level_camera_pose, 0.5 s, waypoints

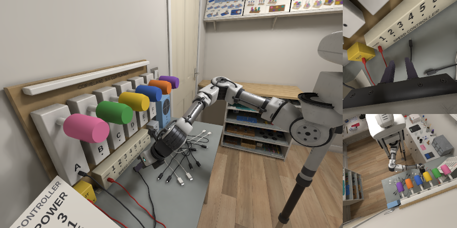R -134 463 475, -61 76 22, 59 26 76, 28. Base. Camera 1391, -1 43 90, 100 2 0
R466616369439576522559526576028 B500500500

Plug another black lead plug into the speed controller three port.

R461624380455579542568500573028
